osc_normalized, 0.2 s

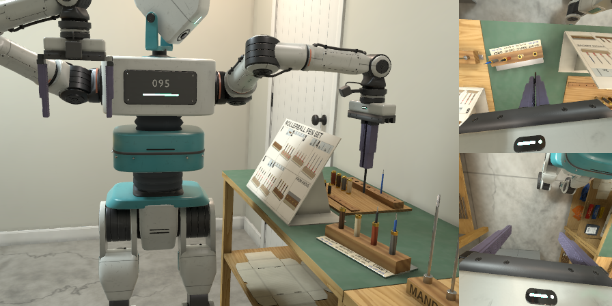R 350 -200 351, 0 0 -100, 0 100 0, 128. L 351 540 218, 0 1 -100, -97 -25 0, 5. Base. Camera 1437 -66 486, -96 20 -21, 20 98 3

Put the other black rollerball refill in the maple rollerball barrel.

[0.000, 0.000, 0.000, 0.000, 0.000, 0.000, -1.00, 0.229, -0.157, 0.012, -0.003, 0.005, 0.032, 1.00, 0.000, 0.000, 0.000]
